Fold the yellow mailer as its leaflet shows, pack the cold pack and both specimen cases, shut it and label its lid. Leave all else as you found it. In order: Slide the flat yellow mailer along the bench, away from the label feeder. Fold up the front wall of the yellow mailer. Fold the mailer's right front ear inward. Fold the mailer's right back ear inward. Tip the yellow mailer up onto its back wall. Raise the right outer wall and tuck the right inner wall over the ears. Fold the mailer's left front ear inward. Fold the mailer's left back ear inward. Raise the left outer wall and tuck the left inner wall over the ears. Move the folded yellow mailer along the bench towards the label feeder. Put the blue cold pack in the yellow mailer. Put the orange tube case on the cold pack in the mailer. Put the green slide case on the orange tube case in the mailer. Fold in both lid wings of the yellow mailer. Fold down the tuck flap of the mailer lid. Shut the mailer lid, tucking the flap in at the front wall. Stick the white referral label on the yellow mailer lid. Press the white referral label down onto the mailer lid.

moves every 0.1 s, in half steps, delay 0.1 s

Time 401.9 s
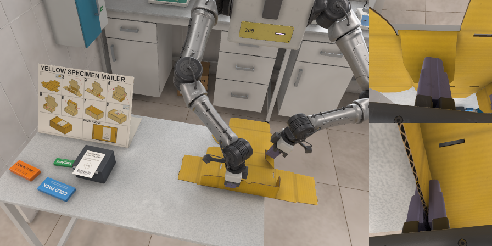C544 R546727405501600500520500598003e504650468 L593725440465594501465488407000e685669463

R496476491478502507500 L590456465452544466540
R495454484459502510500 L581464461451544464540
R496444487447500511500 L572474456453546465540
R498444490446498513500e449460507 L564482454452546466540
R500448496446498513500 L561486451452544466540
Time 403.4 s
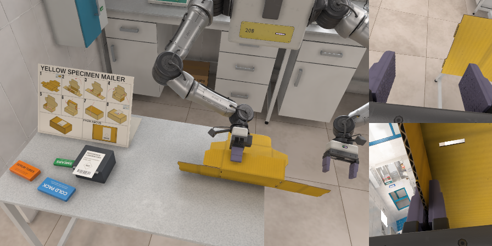C544 R548701412482533407507595532003e486648476 L641710404471541413405495530081e715645474

R508506545467502508500e516532508 L521504468469534511500
R509510543470502507500e518532509 L517506471474532511500e496516507
R508510542471502508500e518534509 L513506471476532512500e488512489
R507510535477500506500e516528508 L508508468476536512507e474508471
R503508520 L499512463477544513500e457504448
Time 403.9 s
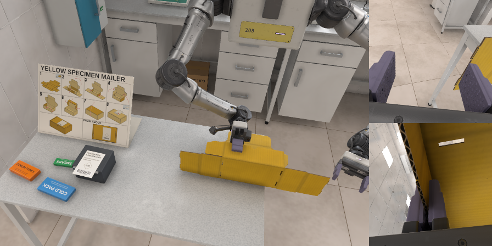C544 R550701423481503402501600503003e489657478 L646712396443515419418497557081e715649477

L492512458480550512500e437506434
L482514457488552510500
L475516460495552504500
R499506502500502500500 L470520462498548504500
L478512473499534502500
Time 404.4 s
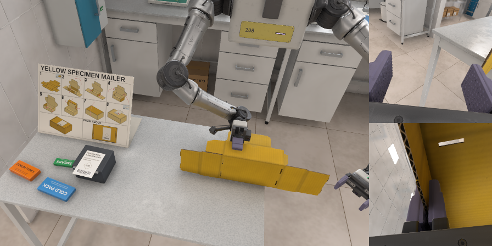C544 R550701425481499402500600499003e490658479 L643715385413501450450500587088e699652462

L489506490500516500500
L503502499
hold
L500500500
L478500507
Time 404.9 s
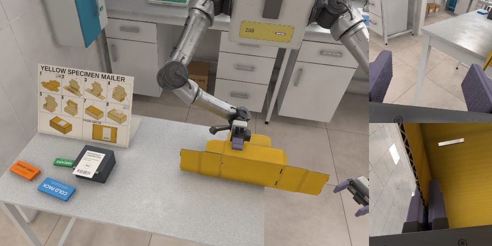C544 R550701425481499402500600499003e491659479 L641716383408500461461500592088e688656456

L449500516
L427498523
L425498524
L453500539
L483502559500500500500
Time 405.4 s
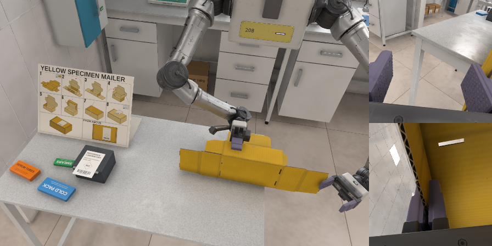C544 R549701425478499402500600499003e490659479 L628716387408500460460500592087e689655456

L497502580500496500500
L501502590
L490502598500496500500
L476502600500496500500
L458500595500496500500
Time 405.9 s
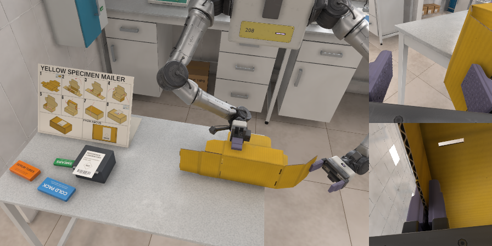C544 R550701425480499402500600499003e490659479 L625716408409500458458500591088e702653464

L446502587500496500500
L431500573500496500500
L420500560500496500500e485532508
L410500544500496500500
L407500528
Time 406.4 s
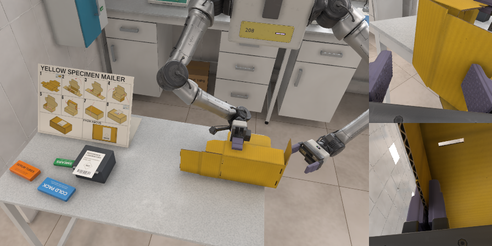C544 R550701425481499402500600499003e490658479 L608716427411500455455500589088e704658471

L411500511500498500500
L419500496500496500488
L436500480500486500500
L457500465500472500479
L475500462500464500500e468544518
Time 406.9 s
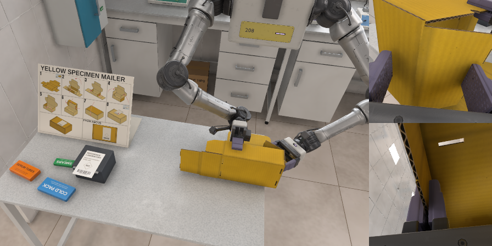C544 R550701425481499402500600499003e490658479 L588716427415500448448500585085e693669470

L487498469500462500478
L491498478500464500500
L490498484501468503486
L492498485499468502500
L494498486500470500490
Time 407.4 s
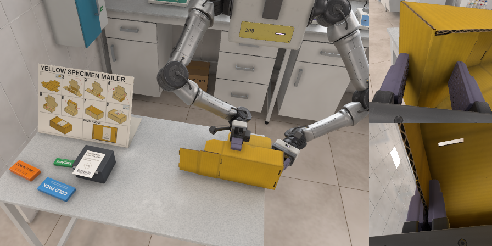C544 R549701425478499403500600499003e490659479 L587716420436500423423500564050e687679476

L497498485500466500490
L497498485500464500490
L498498486500462500500
L498498486499462502492
L503498486499462502500e453524507
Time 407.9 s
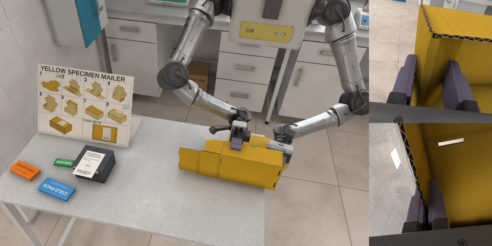C544 R549701424477499403500600499003e491659479 L588716417464500407407500536031e679687480

L506498488500462500490
L514498487500462500500
L514498489500464500490
R508506506 L517498489500472500490
L519498485500480500490
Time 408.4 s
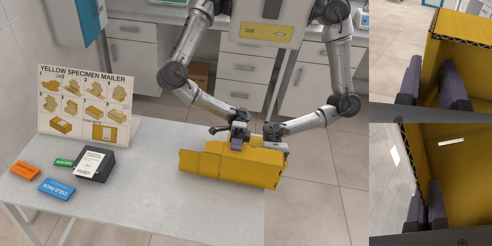C544 R549701424480499402500600499003e490659479 L590716416492500400400500508025e669693484

L517498484500488500500
L514498487500494500500
L511498488503500499500
L508498488503504499490
L506500488502504501490
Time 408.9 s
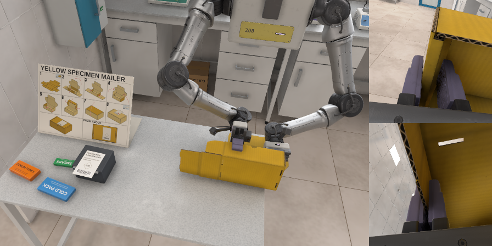C544 R550701424479499402500600499003e491659478 L591716416487500401401500513020e671692484

L505500491502504501490
L505500491502502501491
L505498491501498498492
L505498491501494498493
L503498490502492501494
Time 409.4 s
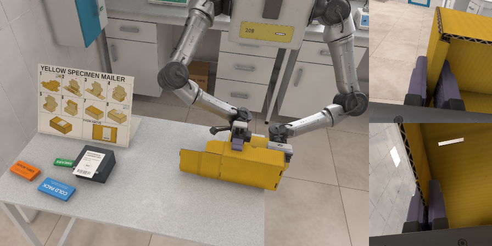C544 R550701424478499402500600499003e491659479 L591716415479500402402500521012e675690483

L502498492502492501495
hold
hold
R494500499523496494500 L496492495521494495500
R484496492546494490500 L488486498542492488500e498488481
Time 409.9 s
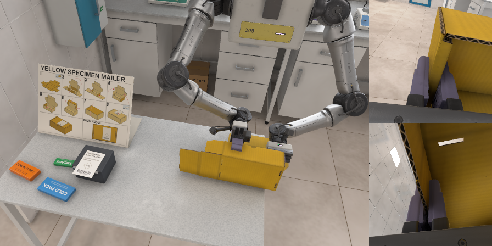C544 R550701424478500402500600500003e491659479 L591717415480501402402500520009e675690483

R478496486557496486500 L483482498555492485500
R478502486557496486500e454448501 L484486496555494485500
R481508488557494486500e462448500 L488494498554494487500
R481514488557494486500e466450500 L487498500555494485500
R481520488557496485500e473456500 L485502499555492485500
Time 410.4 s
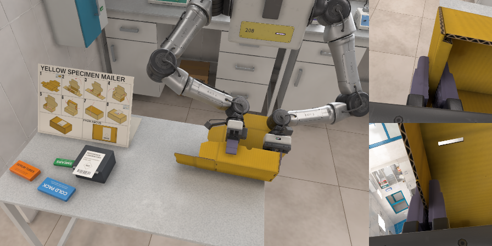C544 R543701419482546413511589544003e480648479 L586714417484547413402502520009e674687477

R480524490557496486500e481460497 L485508499555492485500
R484530492557496486500e489464495 L488514501553492485500
R485536494557496486500 L490518502554494483500
R486542497557496485500 L489522503554494483500
R486546502557496486500 L490526506554494483500
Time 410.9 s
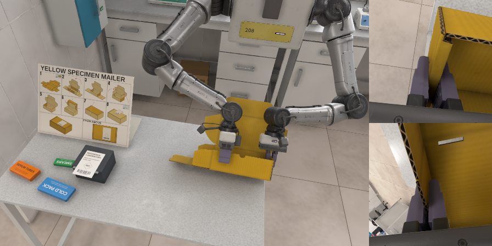C544 R538708415490582444519557580003e477638478 L582716419491583444402503520009e665684469

R487552507557496486500 L490530511554494483500
R488556510557496486500 L493534514554494483500
R491560513557496486500 L494536517555494481500
R492558516552498486500 L495538518549496483500
R497536514533498492500 L498526512531496487500
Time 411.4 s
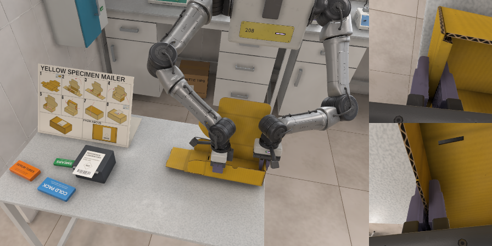C544 R534723417501599489521510597003e481640475 L578723423501599490402503521009e652682464

R502512505513498496500
hold
L505506498499498493500
L504508497498500495508
L501524498499500497500
L499542497500502500500
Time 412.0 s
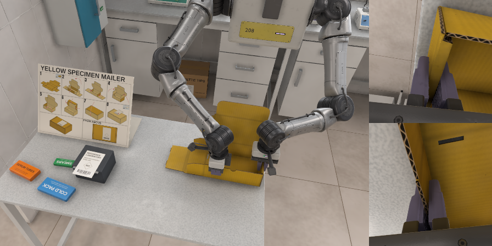C544 R533726418503600499521500598003e485643474 L578725424503600500402503521009e648682463

L501550498497500496500
L503546504497500489508
L506540505495500484500
L506538505496500482500
R504494502 L506536505497500485508
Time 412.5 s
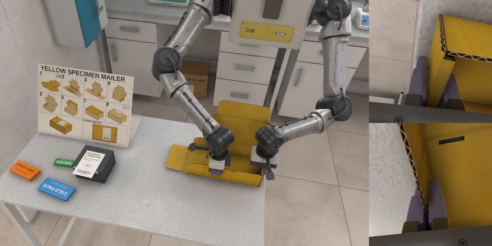C544 R533726418502600500521499598003e485643474 L577731423504600499402504521012e647682464

L506538505498500490510
L506536505499500493508
L506534505
L506536505
L506538505500500496500
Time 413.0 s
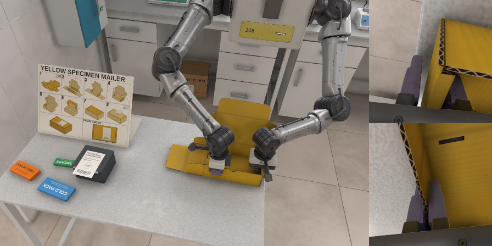C544 R533726418502600500521500598003e485643474 L578733423508600498403508521023e645682464

hold
L505536507
L504524506502500501500
L501510507504500506500e506510510
L501504507504500509500
L501502507503500511500
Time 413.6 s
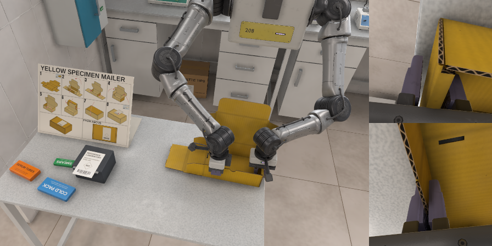C544 R533726418502600500521500598003e485643474 L577733423505600499402505521022e646683464

L503502504
hold
L503504499
hold
R500498500499500497522 L503506499499500497478
hold
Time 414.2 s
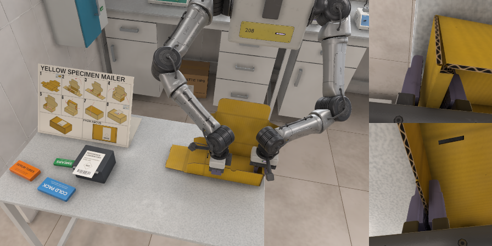C544 R534726418503600499520500598003e485643474 L577732424499600500402499521022e648684465

hold
hold
L503502499
hold
R499496502 L503502499500500500500
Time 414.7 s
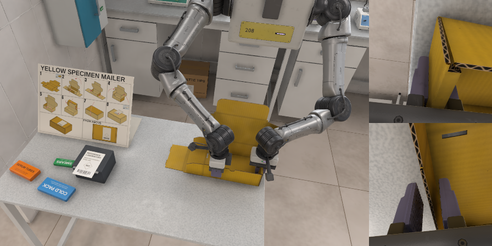C544 R534725418504600499520500598025e485643474 L577733424500600500402500521009e648684465

R497462501502500505500e495470493 L504502500503500508500
R495424502504500513500e491444486 L505502498504500513500
R496402498504500518500e496434482 L504502497504500518500
R495404497504498518500e495438488 L503502499506500519500
R476412490503492511500e486442497 L503502499504500522500
